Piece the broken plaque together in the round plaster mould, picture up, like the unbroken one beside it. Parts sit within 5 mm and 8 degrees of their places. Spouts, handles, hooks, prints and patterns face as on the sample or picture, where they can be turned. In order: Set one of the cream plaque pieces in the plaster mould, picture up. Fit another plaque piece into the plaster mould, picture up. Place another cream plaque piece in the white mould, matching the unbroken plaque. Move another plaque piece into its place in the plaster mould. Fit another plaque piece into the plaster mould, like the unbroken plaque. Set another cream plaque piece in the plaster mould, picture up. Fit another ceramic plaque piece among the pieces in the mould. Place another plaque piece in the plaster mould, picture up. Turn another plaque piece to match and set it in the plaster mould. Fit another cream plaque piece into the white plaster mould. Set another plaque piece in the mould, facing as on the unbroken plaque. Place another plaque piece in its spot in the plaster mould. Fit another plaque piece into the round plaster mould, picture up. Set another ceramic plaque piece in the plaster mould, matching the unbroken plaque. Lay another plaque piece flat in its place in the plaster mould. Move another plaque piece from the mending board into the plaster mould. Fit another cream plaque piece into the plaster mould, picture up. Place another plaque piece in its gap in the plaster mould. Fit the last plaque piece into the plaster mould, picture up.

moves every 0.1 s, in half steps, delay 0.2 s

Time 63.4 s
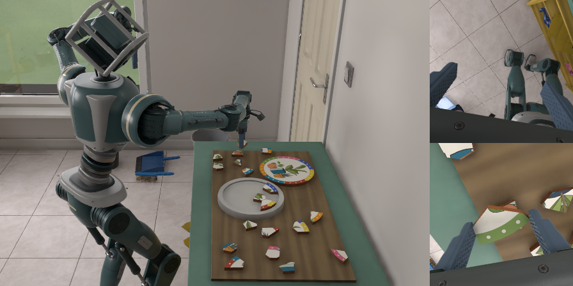C529 R533751704500600498486498401070e514688633 L406672734500600500571500429110e336646737

hold
hold
R500500490500504500500
R498500474500510500500
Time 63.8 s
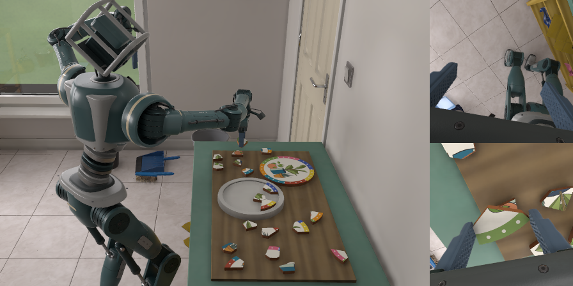C529 R533750704500600500486500401070e515687632 L406672734500600500571500429110e336646737

R493500442500524500500
R487500409500540500500
R485500382500552502500
R482500371500556502500e533496369
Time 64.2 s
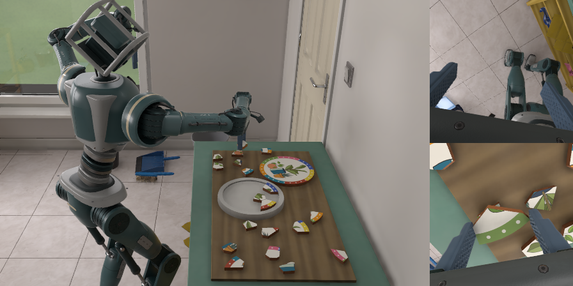C529 R532750695500600500473500404070e520688624 L406673734500600500571500429110e336646737

R481500365500558502500e521492368
R481500365499558502500e507492371
R483500364499558502500e495488370
R483502366499558502500
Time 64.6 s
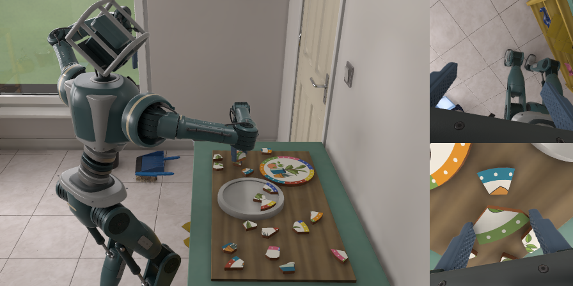C529 R528750667500600500435500424070e527687595 L406672734500600500571500429110e336646737

R483508375500554500500
R484516395500546500500
R490516430499532502500
R496514464499516502500
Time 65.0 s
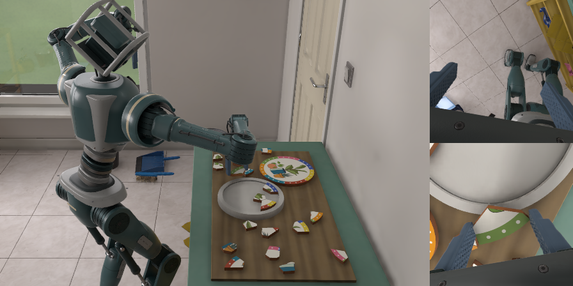C529 R525751639500600500410501457070e524684567 L406672734500600500571500429110e336646737

R499510486
hold
hold
hold
